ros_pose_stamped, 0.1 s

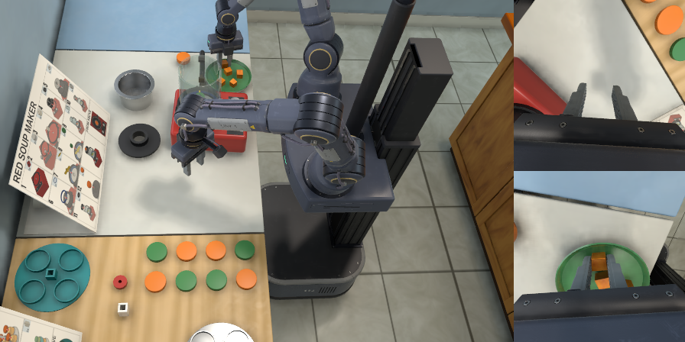R 358 -335 884, 0 0 -100, -97 -24 0, 22. L 461 179 1013, 0 0 -100, 71 71 0, 38. Base. Camera 442 945 2168, -11 -54 -83, -99 6 9
right_pose: {position: {x: 0.3582, y: -0.3352, z: 0.8839}, orientation: {x: -0.788, y: 0.615, z: 0.002, w: 0.001}}
right_gripper: {position: 0.0223}
left_pose: {position: {x: 0.4611, y: 0.1792, z: 1.0131}, orientation: {x: 0.384, y: 0.923, z: 0.000, w: 0.000}}
left_gripper: {position: 0.0384}
base: {forward: 0.0000, left: 0.0000, turn_left: 0.000}

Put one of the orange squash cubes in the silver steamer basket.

right_pose: {position: {x: 0.3602, y: -0.3344, z: 0.9011}, orientation: {x: -0.787, y: 0.617, z: 0.003, w: 0.001}}
right_gripper: {position: 0.0000}
left_pose: {position: {x: 0.4612, y: 0.1792, z: 1.0130}, orientation: {x: 0.385, y: 0.923, z: -0.001, w: 0.000}}
